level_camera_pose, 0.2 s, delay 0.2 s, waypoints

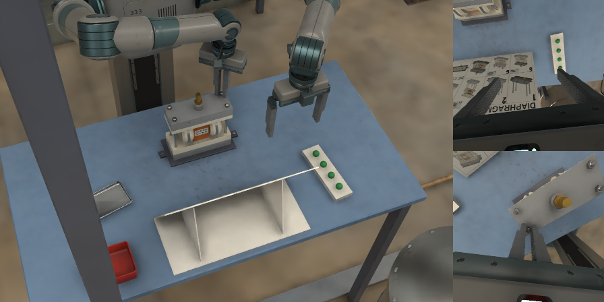R 31 1340 1202, -1 100 -1, -95 0 32, 12. L 220 1230 995, 0 100 0, 92 0 39, 128. Base. Camera 2420, 3 81 59, 100 -3 0
R508835550499600499405500532012 L555807499500600500592500539128 B500500500

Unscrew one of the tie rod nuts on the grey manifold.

R508835551500600500425500433006 L555808499500600500592500539128
